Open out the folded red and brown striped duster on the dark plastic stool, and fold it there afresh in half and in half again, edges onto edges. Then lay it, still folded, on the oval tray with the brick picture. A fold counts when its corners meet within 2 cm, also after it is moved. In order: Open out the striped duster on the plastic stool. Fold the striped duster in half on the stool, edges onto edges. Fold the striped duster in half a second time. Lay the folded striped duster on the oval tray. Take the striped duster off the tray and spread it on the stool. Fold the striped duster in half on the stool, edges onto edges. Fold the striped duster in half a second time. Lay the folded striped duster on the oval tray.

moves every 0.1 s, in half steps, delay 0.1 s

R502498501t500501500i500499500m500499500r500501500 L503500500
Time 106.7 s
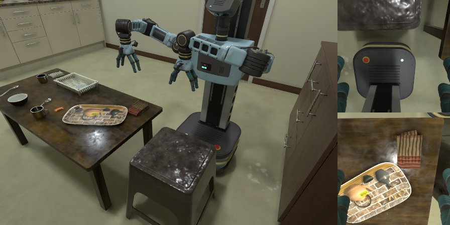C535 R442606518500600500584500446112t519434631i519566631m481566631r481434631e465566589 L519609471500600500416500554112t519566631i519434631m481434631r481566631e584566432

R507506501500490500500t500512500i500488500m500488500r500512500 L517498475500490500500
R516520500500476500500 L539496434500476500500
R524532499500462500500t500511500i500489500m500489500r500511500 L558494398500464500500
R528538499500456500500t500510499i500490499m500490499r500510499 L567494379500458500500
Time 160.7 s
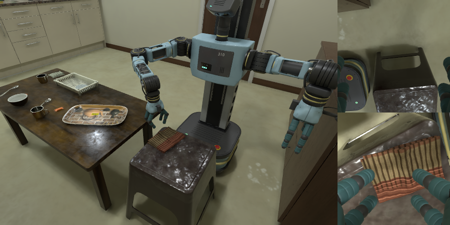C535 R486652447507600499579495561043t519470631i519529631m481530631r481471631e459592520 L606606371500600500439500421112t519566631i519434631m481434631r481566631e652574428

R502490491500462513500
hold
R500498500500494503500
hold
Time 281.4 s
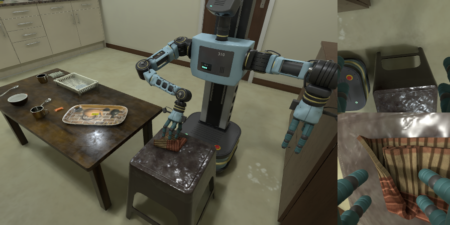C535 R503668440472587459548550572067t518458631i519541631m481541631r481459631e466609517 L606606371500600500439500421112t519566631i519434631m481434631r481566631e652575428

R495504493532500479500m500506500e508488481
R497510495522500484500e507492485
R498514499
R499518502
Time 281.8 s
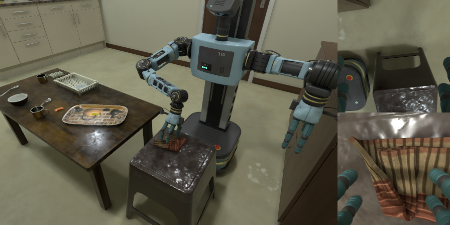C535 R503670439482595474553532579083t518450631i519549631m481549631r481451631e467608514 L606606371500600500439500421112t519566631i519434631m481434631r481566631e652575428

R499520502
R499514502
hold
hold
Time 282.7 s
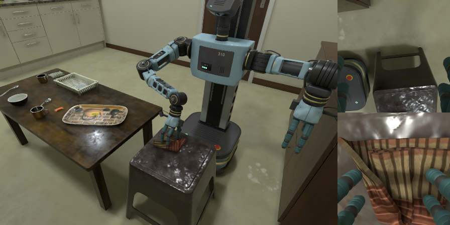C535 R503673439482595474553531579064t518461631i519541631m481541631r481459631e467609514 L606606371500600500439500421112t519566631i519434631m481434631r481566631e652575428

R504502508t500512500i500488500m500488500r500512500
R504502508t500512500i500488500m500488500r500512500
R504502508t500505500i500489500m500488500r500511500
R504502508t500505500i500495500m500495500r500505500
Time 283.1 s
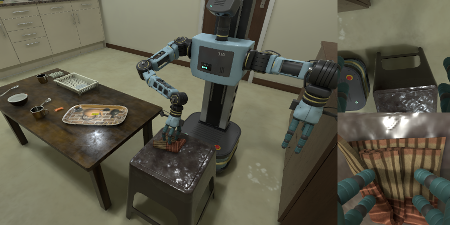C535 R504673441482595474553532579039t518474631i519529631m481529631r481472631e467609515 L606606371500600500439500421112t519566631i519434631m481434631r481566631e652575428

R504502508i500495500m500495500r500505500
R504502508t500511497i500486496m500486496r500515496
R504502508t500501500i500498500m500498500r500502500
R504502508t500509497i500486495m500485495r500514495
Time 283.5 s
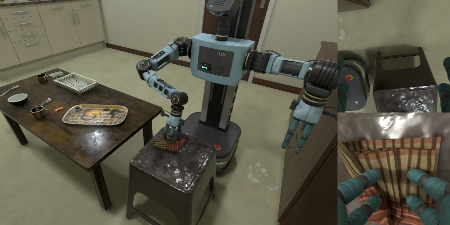C535 R504674442482595474553532579022t518481630i519519630m481519630r481481630e467609515 L606606371500600500439500421112t519566631i519434631m481434631r481566631e652575428

R504500508t500496501i500505501m500505501r500495501
R504500508t500497501
R504500508
R504502508
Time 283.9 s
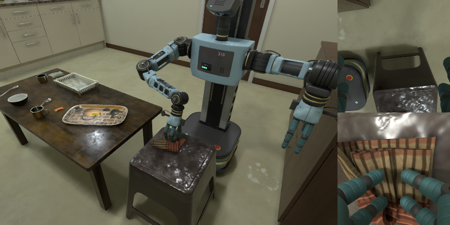C535 R505674443482595474553532579024t518479630i519520630m481519630r481481630e467610516 L606606371500600500439500421112t519566631i519434631m481434631r481566631e652575428

R504502508
R504502508
R504502508
R504502508
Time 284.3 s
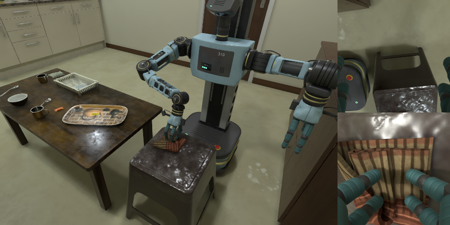C535 R506675444482595474553532579028t518478631i519522630m481522630r481479631e467610516 L606606371500600500439500421112t519566631i519434631m481434631r481566631e652575428

hold
Ri500500501
Rm500501501
hold
Ri500501501
R500496500t500497500i500504500m500503500r500497500
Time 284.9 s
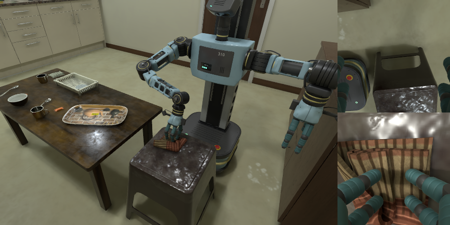C535 R506675445482595474553531579027t518478631i519521631m481522631r481478631e467610516 L606606371500600500439500421112t519566631i519434631m481434631r481566631e652575428

R498478499m500504500
R494460495t500498500i500505500m500505500
R485456483i500503500m500502500
R479466471i500501500
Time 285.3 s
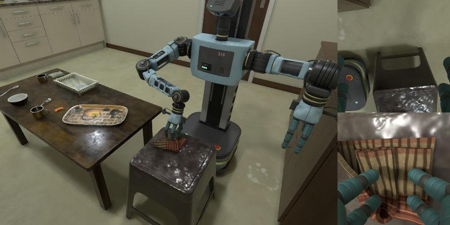C535 R505670444482595474553532579034t518476631i519526631m481526631r481476631e466608516 L606606371500600500439500421112t519566631i519434631m481434631r481566631e652575428

R474484465501500498500i500499500m500499500
R476500466505500497500
R483514476508500493500
R493520489511500493500
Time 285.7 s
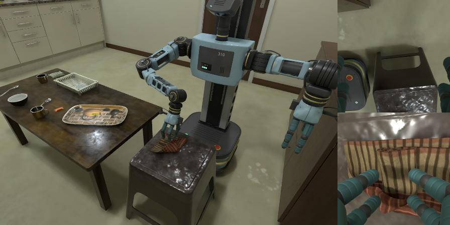C535 R501669438484596477553528580033t518476631i519525631m481525631r481476631e467607513 L606606371500600500439500421112t519566631i519434631m481434631r481566631e652575428

R499522502511500493500
R502520507511500493500
R504520508508500493500
R504518508508500493500
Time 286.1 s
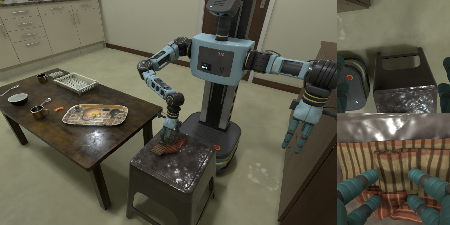C535 R502673438488598483554521581033t518476631i519525631m481525631r481476631e469608512 L606606371500600500439500421112t519566631i519434631m481434631r481566631e652575428

R502512507
R502506504
hold
hold
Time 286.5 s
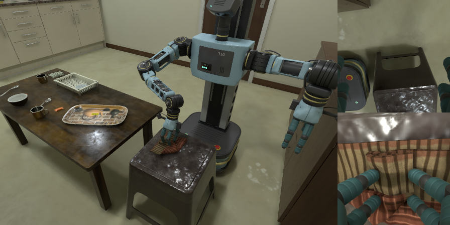C535 R502675439490598485555518582033t518476631i519525631m481525631r481475631e469609512 L606606371500600500439500421112t519566631i519434631m481434631r481566631e652575428

hold
R495486509t500504499i500493498m500493498r500506499
R492476517t500515495i500477492m500478492r500522493
R484478520t500524490i500465483m500465483r500535484
R481494521t500522490i500468483m500468483r500532483
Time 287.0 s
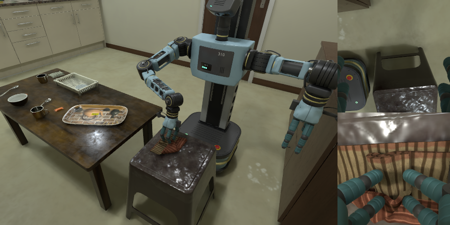C535 R501672441490598485555518582003t518488627i519507626m481509626r481491627e467608514 L606606371500600500439500421112t519566631i519434631m481434631r481566631e652575428

R483512515t500490504i500514505m500513505r500487504
R491522508m500516506r500484506
R498518503m500519506r500482506
Rm500511503r500490503
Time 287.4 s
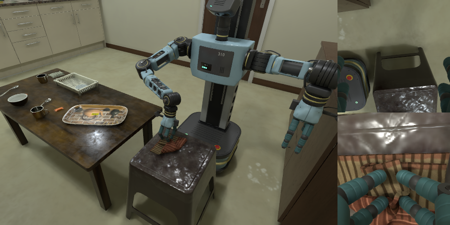C535 R499675442490598485555518582021t518480630i519517630m481521631r481480631e466609516 L606606371500600500439500421112t519566631i519434631m481434631r481566631e652575428

Rm500502501r500497501
Rm500497499r500502499
hold
Rt500504500i500496500m500493499r500507499
Rm500495500
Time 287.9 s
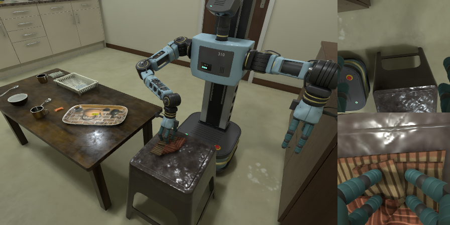C535 R499675442490598485555518582025t518479631i519520631m481522631r481478631e467609516 L606606371500600500439500421112t519566631i519434631m481434631r481566631e652575428

Rt500504500m500495500
Rt500504500i500496500m500495500r500505500
Rt500504500i500496500m500495500r500505500
Rt500504500m500495500
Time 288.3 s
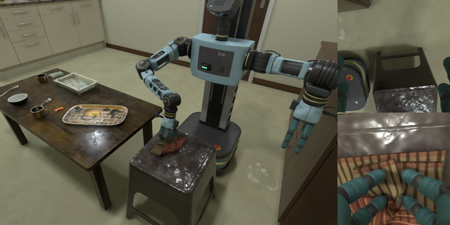C535 R499675442490598485555518582015t518484631i519515631m481516631r481484631e467609516 L606606371500600500439500421112t519566631i519434631m481434631r481566631e652575428

Rt500504500i500496500m500495500r500505500
Rt500504500m500495500r500505500
Rt500504500i500496500m500495500r500505500
Rt500504500m500495500r500505500
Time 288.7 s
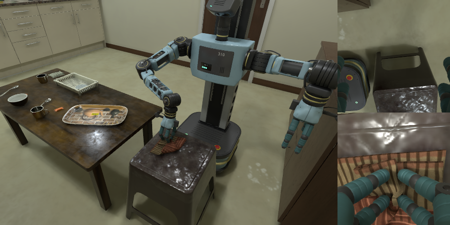C535 R499675442490598485555518582007t518489631i519512631m481511631r481488631e467609516 L606606371500600500439500421112t519566631i519434631m481434631r481566631e652575428

Rt500504500i500496501m500495500r500506500
Rt500504500i500496500m500494499r500506499
Rt500505500i500496500m500493499r500507499
Rt500505500i500495500m500492499r500504499
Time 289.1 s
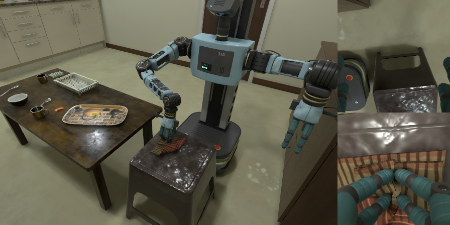C535 R499675442490598485555518582000t518494631i519508631m481509632r481489633e467609516 L606606371500600500439500421112t519566631i519434631m481434631r481566631e652575428

Rt500505500i500495500m500497499
Rt500506500i500494500r500504498
Ri500493499
Rt500506497i500491496m500489496r500511496
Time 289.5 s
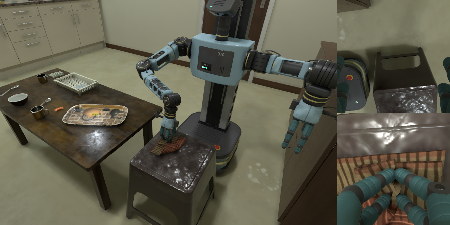C535 R499675442490598485555518582000t518496632i519508633m481509633r481490633e467609516 L606606371500600500439500421112t519566631i519434631m481434631r481566631e652575428

Rt500516490i500474485m500473486r500527486
Rt500525483i500462473m500461474r500539474
R498492499502500497500t500528481i500459468m500458468r500542468
R493478492511500493500r500542468
R488466483517500488500t500526482i500460468
R487458472522500484500
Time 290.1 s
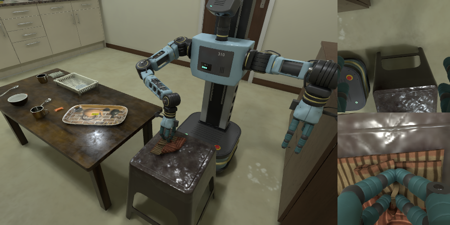C535 R498673441492599488555514582000t518498631i519507633m481507632r481491632e467608514 L606606371500600500439500421112t519566631i519434631m481434631r481566631e652575428

R487464472522500484500
R493476479
R496490492
hold
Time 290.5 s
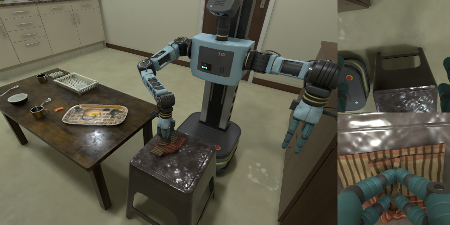C535 R497668437500600500556500583000t518498631i519507633m481507632r481491632e470606509 L606606371500600500439500421112t519566631i519434631m481434631r481566631e652575428

R499498502
hold
hold
hold
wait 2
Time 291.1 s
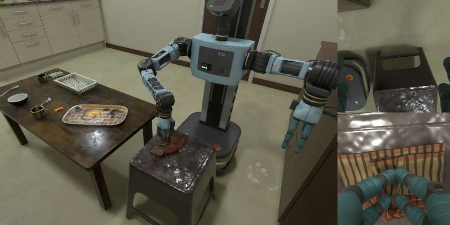C535 R497668437500600500556500583000t518498631i519507633m481507632r481491632e470606509 L606606371500600500439500421112t519566631i519434631m481434631r481566631e652575428

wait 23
R497498485502500497500
R490500467505500497500
R489502453507500495500
R487506452507500495500
R489512456505500497500
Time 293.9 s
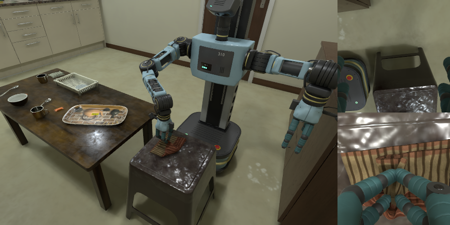C535 R495668431502600503556496583000t518498631i519507633m481507632r481491632e476605503 L606606371500600500439500421112t519566631i519434631m481434631r481566631e652575428

R490516461505500497500
R492520465504500498500
R490522467502500497500
R490524467502500497500
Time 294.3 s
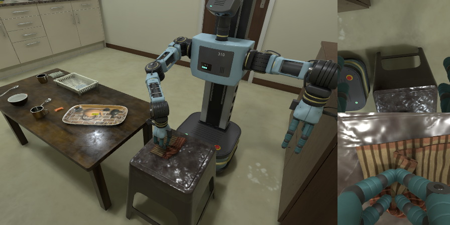C535 R494671425505600507555491583000t518498631i519507633m481508633r481491632e486605496 L606606371500600500439500421112t519566631i519434631m481434631r481566631e652575428

R491524470
R495516481503500500500
hold
hold
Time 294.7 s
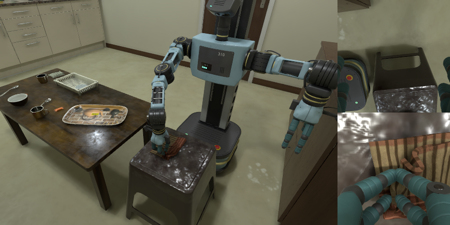C535 R492675420507599509555489583000t518498631i519507633m481508633r481491632e500603489 L606606371500600500439500421112t519566631i519434631m481434631r481566631e652575428

hold
hold
hold
hold
R501498506
